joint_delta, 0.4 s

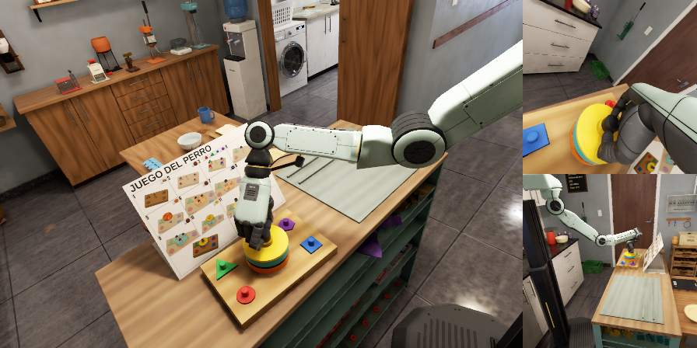R joints -11 40 58 37 -92 -81, 671 242 1011, 1 0 -100, -10 100 0, 16, tips 22 31 129, 23 81 130, 8 52 89, -13 48 79. Torso joints 809. Base. Camera 388 665 1590, 42 -69 -59, -89 -43 -13

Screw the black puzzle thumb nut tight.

R501518467505489471496t500503499i501495499m500500497r500501497
